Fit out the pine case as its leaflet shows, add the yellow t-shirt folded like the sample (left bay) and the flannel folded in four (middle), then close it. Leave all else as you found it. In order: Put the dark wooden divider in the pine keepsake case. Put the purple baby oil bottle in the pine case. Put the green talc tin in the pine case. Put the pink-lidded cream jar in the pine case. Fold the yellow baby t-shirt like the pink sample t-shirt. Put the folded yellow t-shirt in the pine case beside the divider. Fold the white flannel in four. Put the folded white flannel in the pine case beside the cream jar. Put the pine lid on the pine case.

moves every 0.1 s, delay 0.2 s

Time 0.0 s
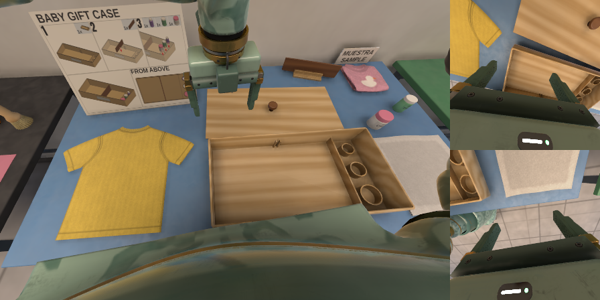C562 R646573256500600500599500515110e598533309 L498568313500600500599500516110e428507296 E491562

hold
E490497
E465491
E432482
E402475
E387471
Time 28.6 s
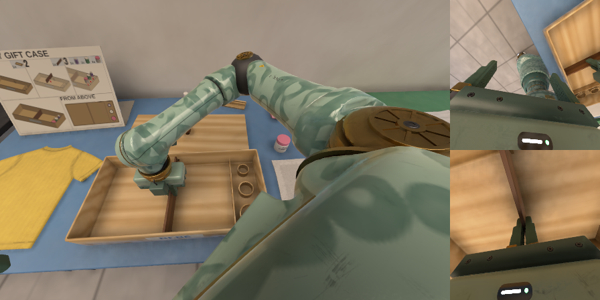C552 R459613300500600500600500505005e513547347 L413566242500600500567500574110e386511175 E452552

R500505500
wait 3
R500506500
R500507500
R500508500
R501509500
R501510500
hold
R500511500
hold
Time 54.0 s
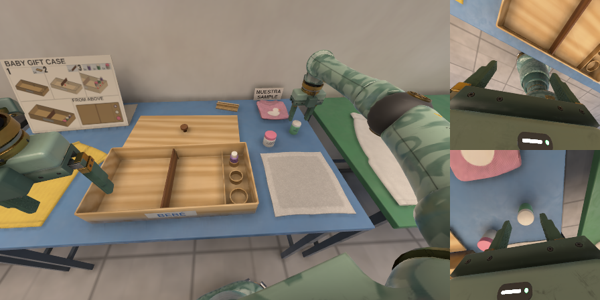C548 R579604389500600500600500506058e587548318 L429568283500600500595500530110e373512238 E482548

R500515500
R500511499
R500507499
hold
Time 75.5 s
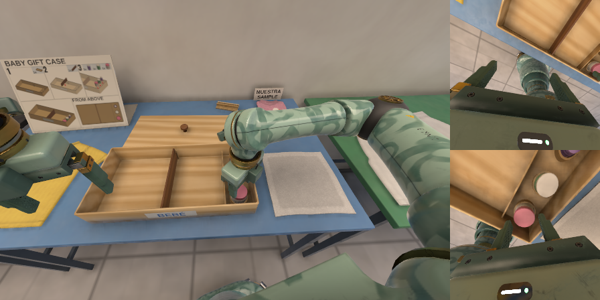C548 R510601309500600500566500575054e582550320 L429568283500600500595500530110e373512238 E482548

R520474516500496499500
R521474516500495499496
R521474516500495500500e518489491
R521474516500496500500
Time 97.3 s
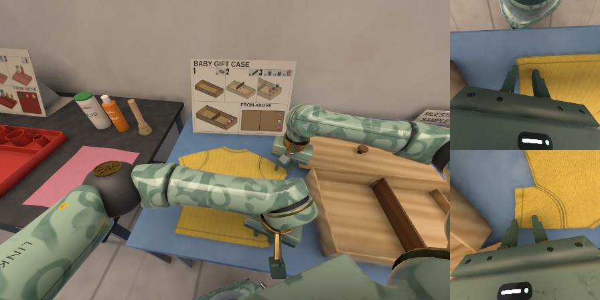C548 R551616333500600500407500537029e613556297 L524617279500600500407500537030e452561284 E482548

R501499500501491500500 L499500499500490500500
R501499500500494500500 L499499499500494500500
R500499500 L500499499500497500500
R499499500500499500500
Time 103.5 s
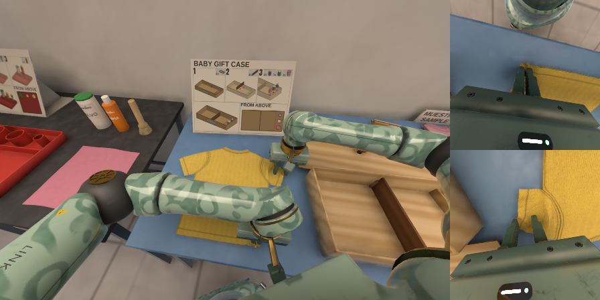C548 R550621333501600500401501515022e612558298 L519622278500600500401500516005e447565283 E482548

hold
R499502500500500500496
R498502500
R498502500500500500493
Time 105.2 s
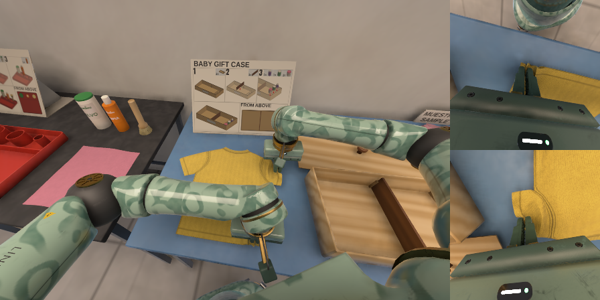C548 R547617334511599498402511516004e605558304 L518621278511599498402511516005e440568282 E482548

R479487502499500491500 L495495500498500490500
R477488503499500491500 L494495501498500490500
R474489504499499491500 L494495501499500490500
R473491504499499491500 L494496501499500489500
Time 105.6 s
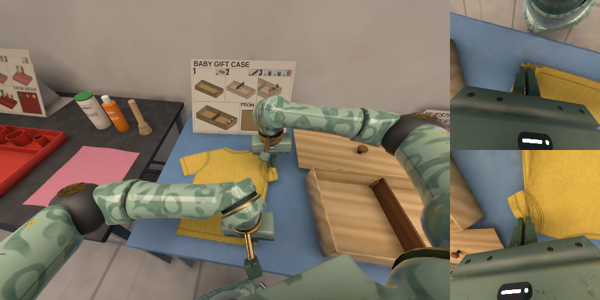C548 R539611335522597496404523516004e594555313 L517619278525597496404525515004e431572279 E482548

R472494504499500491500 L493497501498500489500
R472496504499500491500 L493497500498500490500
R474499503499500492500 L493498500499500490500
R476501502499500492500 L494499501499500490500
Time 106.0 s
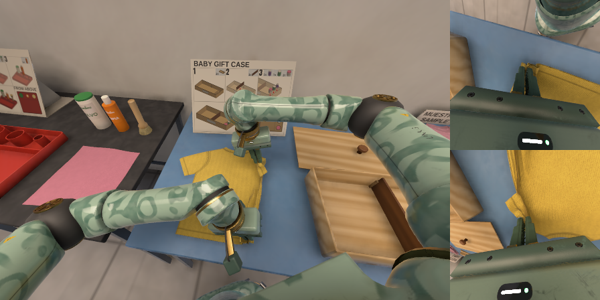C548 R527607337536593495408536515004e576550321 L514617278540591494410541514004e421578274 E482548

R478504502499500492500 L495500501498500490500
R481506502499500493500 L496500500498500490500
R485507502499500493500 L497501500499500491500
R488508501499500493500e471497498 L497502500499500492500
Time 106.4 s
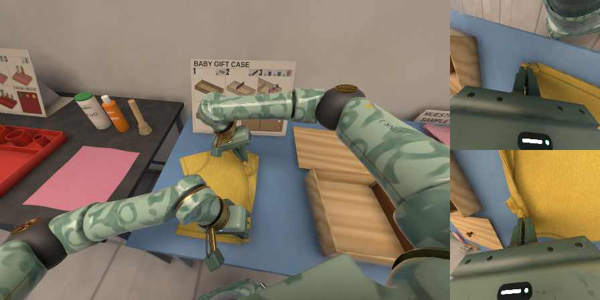C548 R516608339547588492413548514004e558547324 L511617279554584491417554513004e413583266 E482548

R492508501499500494500 L498502500499500492500
R494508501500500494500 L498502500499500493500
R497508500500499495500 L499502500499500494500
R499507499500499496500 L500502499499500495500
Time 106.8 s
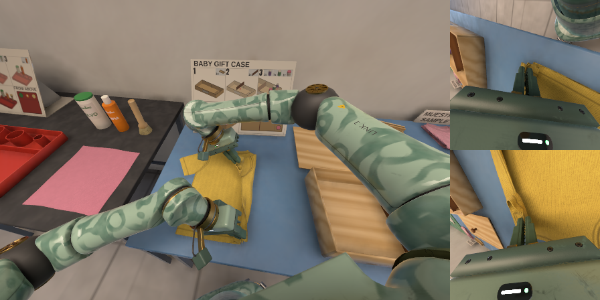C548 R511611340556582490419557513004e546547323 L510617279564576490425565512004e408588260 E482548

R500503499500500498495 L500501500500500497500
hold
R500500500
hold
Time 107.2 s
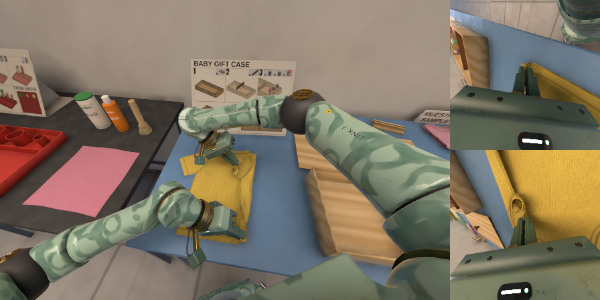C548 R510614340562578490423562512003e540549322 L510618279570571489430571511004e406590256 E482548

hold
hold
R499500500
R496500500 L499500499
R494501500500500499500 L498500499
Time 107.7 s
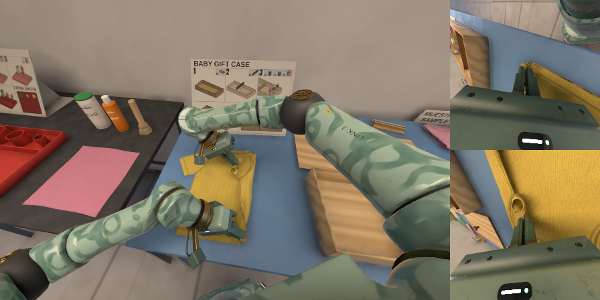C548 R510614340561578490423562512003e540549322 L510618279570571489430571511004e406590256 E482548

R492502500 L497500500
R491502501500500499500 L497501500
R490502501 L496501500
R490502501500500499500 L496501500
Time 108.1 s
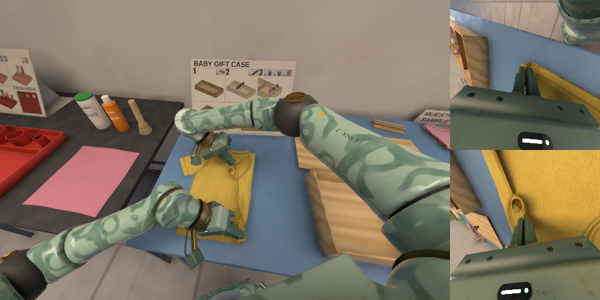C548 R507615340562578490423563512003e537550321 L509618279570571489430571511004e406590255 E482548

R491502501 L496501501
R493502501
R496501501 L499500500
R498500500 L499500499
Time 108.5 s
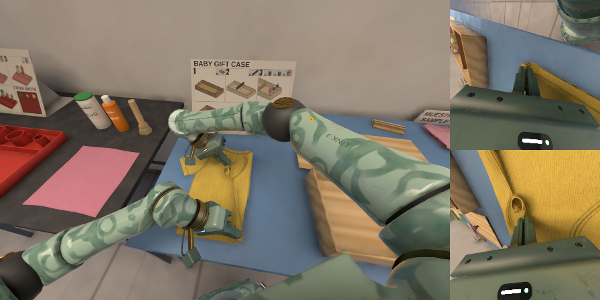C548 R503616341563577490424564512003e531552319 L507619280570571489430571511004e404590255 E482548

hold
hold
hold
L501498500
L502495500499500499500
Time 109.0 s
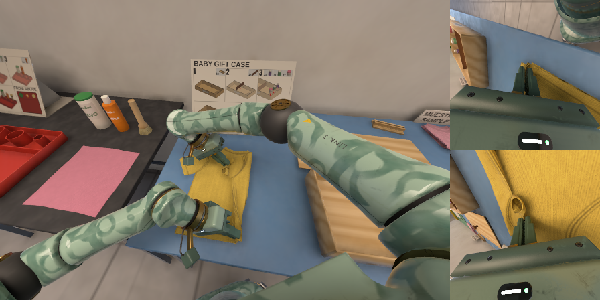C548 R502617341563577490424564512003e529552318 L507619279570571489430571511004e404590254 E482548

L502492499
L503490498500500499500
L504488499500500498500
L504487499500500497500
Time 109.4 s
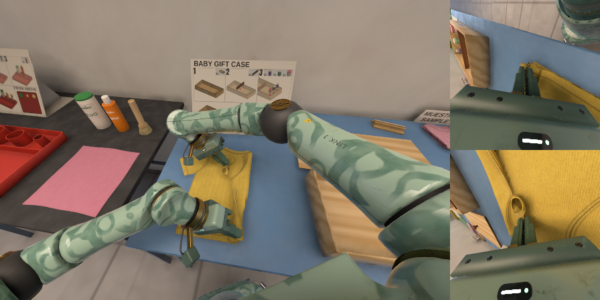C548 R502617341563577490424564512003e529552318 L507617279570570489431571511004e404589255 E482548

L503488499
L503489499500500499500
L503491499500500499500
L502494500500500499500
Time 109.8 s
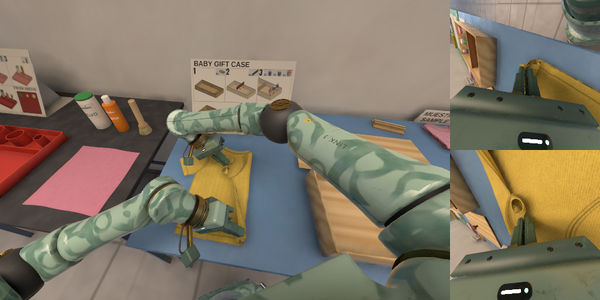C548 R502617341563577490424564512003e529552318 L509611279572568489433573511004e405589256 E482548

L501497500
hold
hold
L501501499500500499500
L503502499
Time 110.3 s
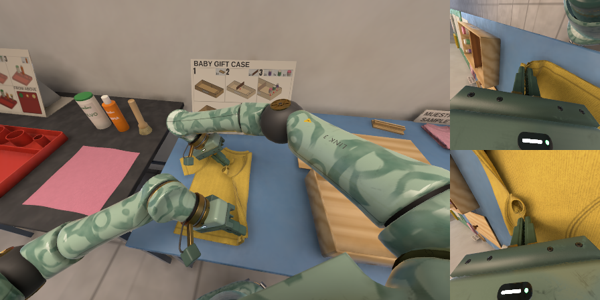C548 R502617341563577490424564512003e529552318 L509609279573567489434574511004e405588257 E482548

L505504499499500499500
L507506498499500498500
L507507498500500497500
L507508498500500497500
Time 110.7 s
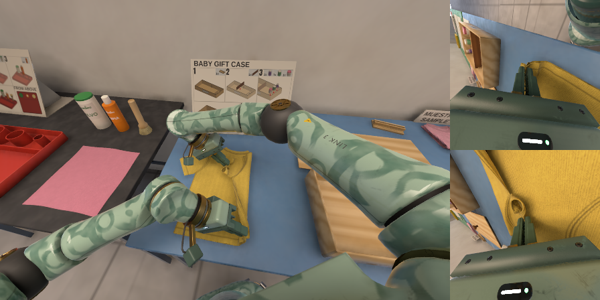C548 R502617341563577490424564512003e529552318 L511611279574566488435575510004e406589256 E482548

L506509498
L504508499500500498500
L502506500500500498500
L501504499
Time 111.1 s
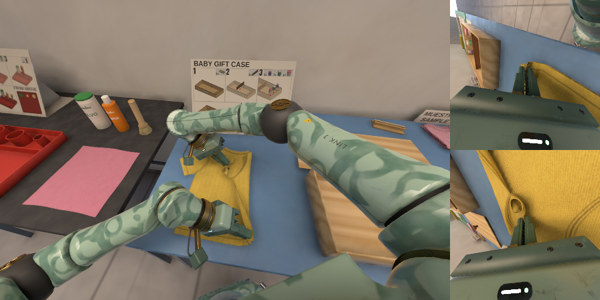C548 R502617341563577490424564512003e529552318 L514615278577563488438578510004e408592254 E482548

L501502499
hold
hold
hold
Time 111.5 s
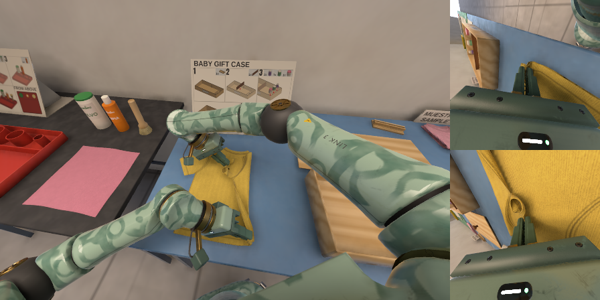C548 R502617341563577490424564512003e529552318 L514616278578562488439578510004e408594253 E482548

L499500500
L497501500
L495501500
L494502500
L493502501
L492502501
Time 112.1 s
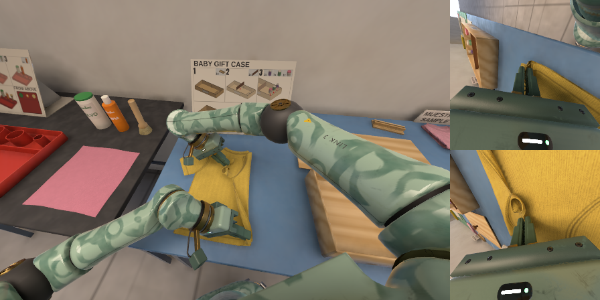C548 R502617341563577490424564512003e529552318 L513617278577562488439578510004e407593252 E482548

L492503501
L494503501
L496501500
L497501500
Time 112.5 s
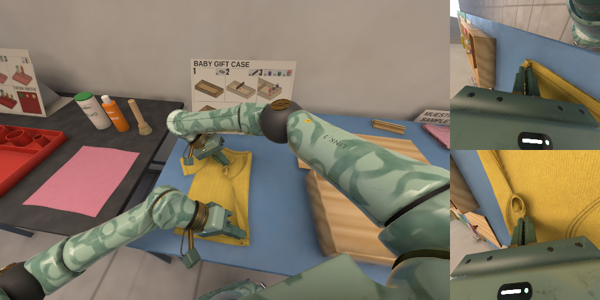C548 R502617341563577490424564512003e529552318 L510618279578562488439578510004e405593251 E482548

hold
hold
hold
R503498499500500499514 L502497499500500500513
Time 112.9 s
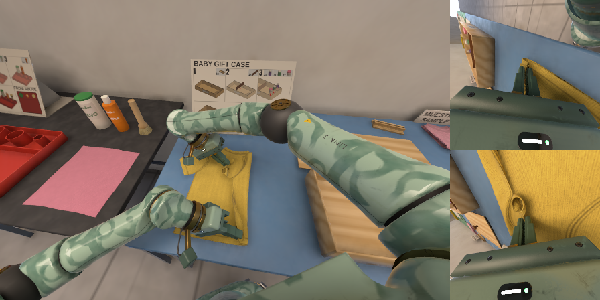C548 R502617341563577490424564512003e529552318 L508619279578562488439579510004e404593250 E482548

R505496499500500499527 L504494499500500500526
R506494499500500500500 L505493499
R505495499 L503495499
R498497500 L497496500
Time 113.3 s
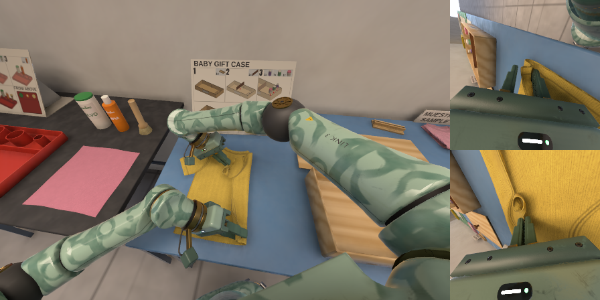C548 R503615341564577490424564512003e530551319 L509617279578562488439579510030e404593251 E482548

R490498501 L490498501
R485498501 L485498502
R486497502 L486498502
R492498501 L492498500
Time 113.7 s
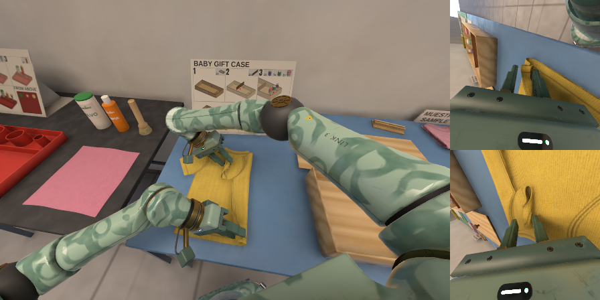C548 R501614341563577490424564512030e529550319 L507616279578562488439579510030e403592251 E482548

R497499500
hold
L500500500
hold
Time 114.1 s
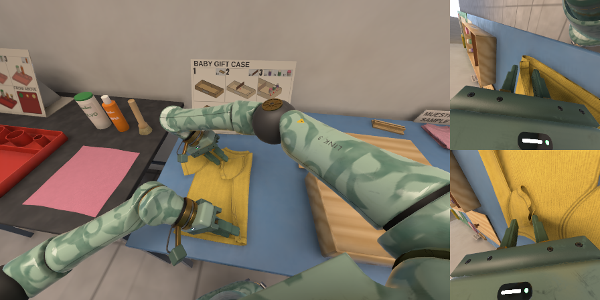C548 R498614342563577490424564512030e525551317 L504615280578562488439579510030e400591249 E482548

R499499500500500501500 L501500500500500501500
R497497500500500502500 L501500500501500504500
R494496500501500504500 L502499500501500507503
R491494501501500507500 L503499499501500510500
R488492502501500509503 L504500499502500513505
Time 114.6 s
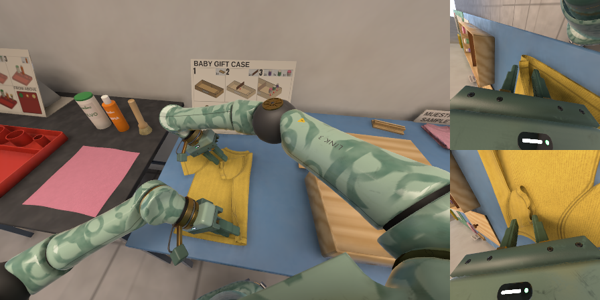C548 R497613342562578490423563512030e525550317 L504615280575565488436576510030e400590251 E482548

R486491502502500510500 L504499499502500515500
R485491502502500511503 L504499499502500516507
R484491502502500511500 L504499499503500517500
R484493502502500511500 L504498499503500517500
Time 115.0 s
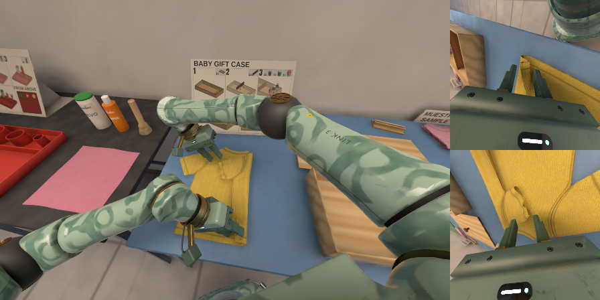C548 R491610343551586492415551514034e527549318 L505615280561579490422561512037e405585260 E482548

R484496502501500511500 L503498499503500517500
R484498502501500511500 L502499500503500518500
R484498502502500511500 L502501500503500518500
R484498501502500511500 L502503499503500517503
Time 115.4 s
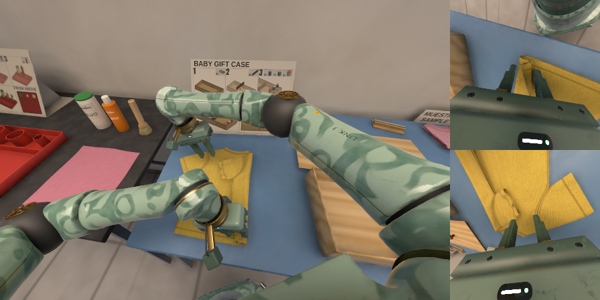C548 R484607344536593494408536514034e530548319 L507615280538592494409538514037e414576272 E482548

R484498501502500512500 L502504499502500516500
R485498502501500511500 L502505499502500515500
R487498502501500510500 L502506499502500513500
R489499501501500508500 L501507499502500509500
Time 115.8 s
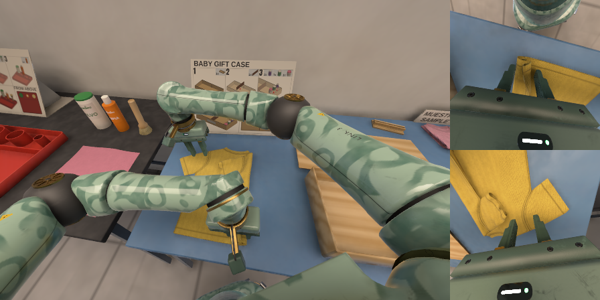C548 R477607345519598497403519515034e533550320 L507616280513599498402513515040e427566281 E482548

R491499500501500505500 L500509500501500506500
R495499500501500503500 L499507500
R498499500 L500503499
hold
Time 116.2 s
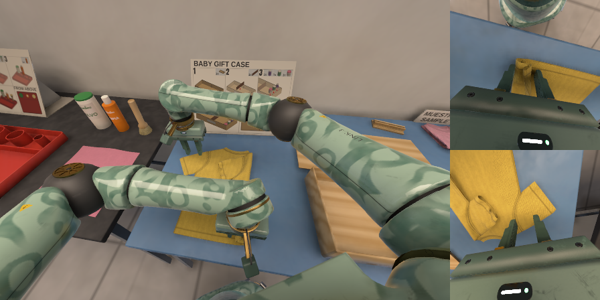C548 R472606346509600498402510515034e534552320 L508620280500600500401500515040e435562284 E482548

hold
hold
R499500499 L497499500
R498501500 L493499500
R497501500500500501500 L489500501
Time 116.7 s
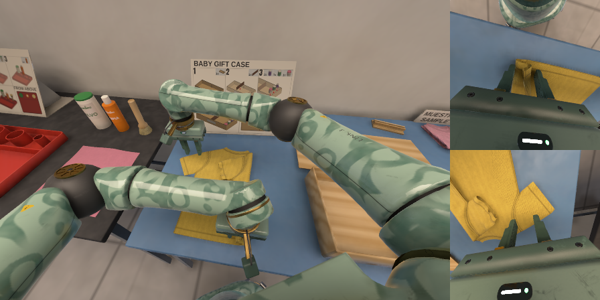C548 R472606346508600499402509515034e534552320 L507621280500600500401501515040e436562284 E482548

R495502499 L485500502
R494502499500500502500 L482500503
R493503500501500502500 L480499503
R494503500501500502500 L480497503500500501500
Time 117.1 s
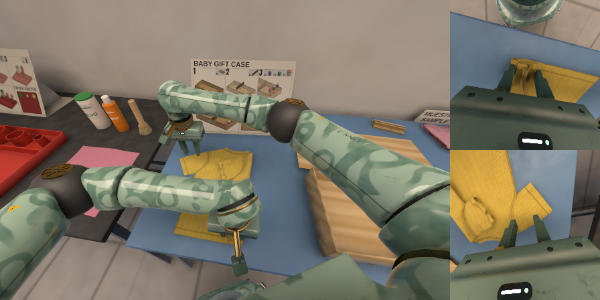C548 R470607346507600499401507515034e533553320 L502620281501600500401501515040e431562283 E482548

R494503500500500502500 L480495503500500501497
R493503500500500502500 L481492503
R493503500 L483490502
R493503499501500502500 L483488502500500500497
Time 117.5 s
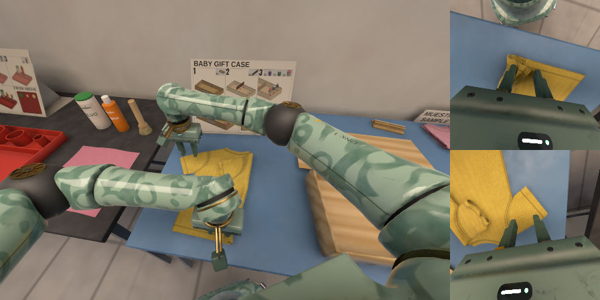C548 R467609346504600499401504516034e532554319 L493619282500600500401500515037e422560282 E482548

R493503499 L482488502
R494503500500500502500 L481492502
R494503500500500502500 L480496503
R495504500 L480499503
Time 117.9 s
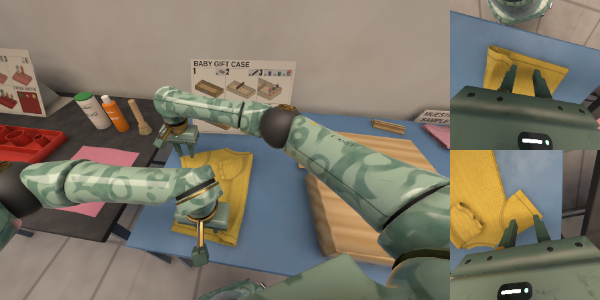C548 R464610346502600500401502515034e530555318 L485614283500600500401500515034e414556281 E482548

R497505500 L480500503
R498505499 L479500503
R499505499500500501500 L479500503
R500505500 L484503501
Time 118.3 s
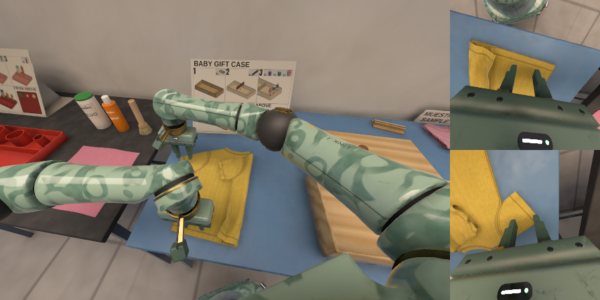C548 R462613346501600500401501515034e528556317 L476614285500600500401500515034e406554277 E482548

R500505500 L489506500
R500504500 L493507500
R500502499 L496506499
R500501499
